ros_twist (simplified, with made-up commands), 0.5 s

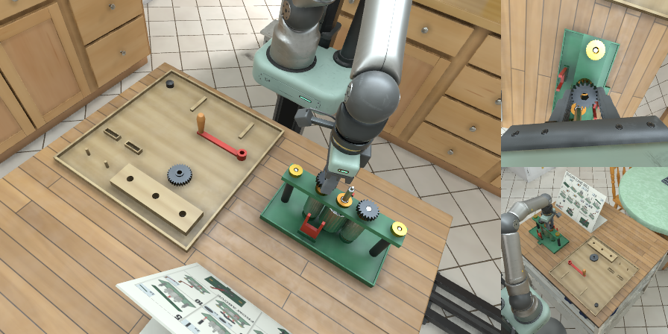R 491 308 171, -1 0 -100, -94 -33 1, 39. Base. Camera 924 331 718, -54 -25 -81, -54 84 10

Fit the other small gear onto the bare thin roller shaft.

twist: {linear: {x: -0.001, y: 0.001, z: -0.009}, angular: {x: 0.01, y: -0.01, z: -0.02}}
gripper: {position: 0.000}
cmd_vel: {linear: {x: 0.000, y: 0.000}, angular: {z: 0.000}}
